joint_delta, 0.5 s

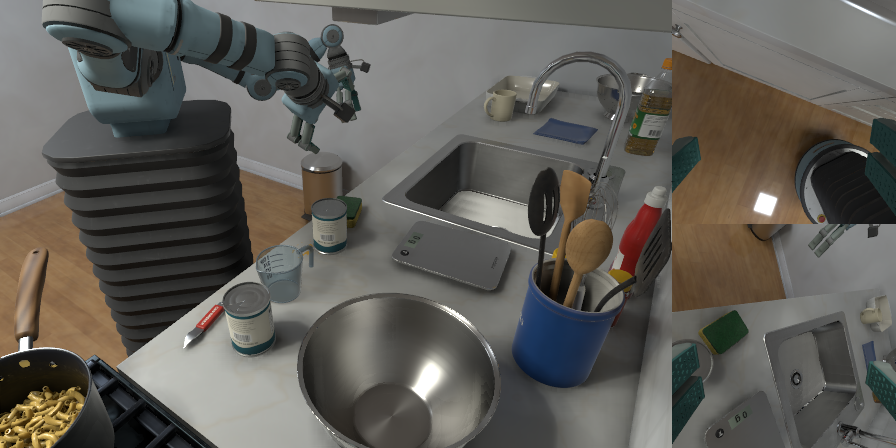R joints -14 117 114 -14 37 38, 395 -248 302, 35 70 -62, 65 30 70, 120. L joints 48 9 75 21 -110 161, 542 222 127, 23 -21 -95, -40 -91 11, 120. Torso joints 455. Camera 273 -1053 596, 13 82 -55, 98 -17 -2

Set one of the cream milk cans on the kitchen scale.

R382428622749182423500 L500500499501500500500
